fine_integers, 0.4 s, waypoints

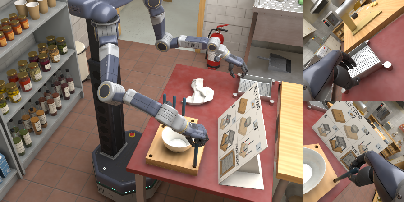R 618 -382 187, 9 5 -99, 75 65 10, 7, tips 16 36 124, 24 58 125, 5 59 124, -10 43 56, -22 42 51. L 593 315 85, 26 5 -97, -95 -18 -26, 32, tips 15 -23 124, 21 -71 125, 5 -70 125, -12 -71 121, -28 -73 109. Base. Camera 916 -1296 1205, -37 67 -64, 88 48 0
61780,-38230,18691,12837,28031,1304,674,1560,3647,12404,2400,5771,12489,524,5871,12446,-1019,4273,5554,-2188,4224,5085,59305,31488,8469,-22556,18662,-2498,3208,1480,-2331,12420,2102,-7062,12527,455,-7015,12500,-1237,-7086,12144,-2763,-7295,10941,0,0,0

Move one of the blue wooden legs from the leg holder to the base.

61769,-38228,15869,12824,28000,1260,0,1701,5176,11884,2177,5025,12217,525,5117,12094,-1033,4301,5520,-2119,4143,5164,59302,31480,8469,-22561,18665,-2506,3180,1492,-2375,12406,2096,-7114,12547,458,-7020,12497,-1232,-7048,12138,-2760,-7241,10927,5,-2,0
